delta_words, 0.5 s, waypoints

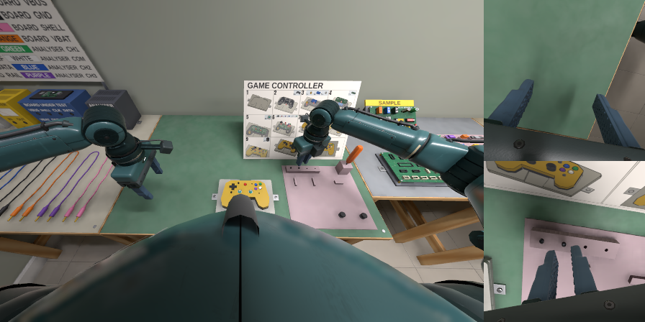R 226 474 374, 1 100 0, 93 -1 37, 18. L -258 407 243, 0 100 0, -1 0 -100, 74. Base. Head 0 52. Camera 535, 0 78 62, 100 0 0

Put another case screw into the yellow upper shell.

R down 13 tipaway 0 close 6 L right 0 B500500500
